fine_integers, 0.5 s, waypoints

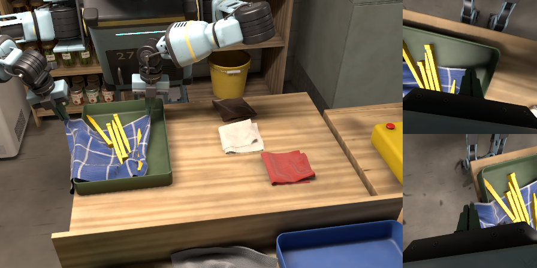R 329 -267 68, -19 21 -96, 4 98 21, 2. L 314 -3 50, -1 -11 -99, 0 99 -11, 2. Base. Camera 1440 21 832, -78 10 -62, 14 99 -1
32852,-26749,6782,-268,-29337,-3135,164,31363,-296,5047,-85,-31227,1706,194,0,0,0

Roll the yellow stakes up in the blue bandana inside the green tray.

31693,-26663,6688,-389,-28844,-2776,101,30192,288,3383,-80,-31236,1446,0,0,-23,0
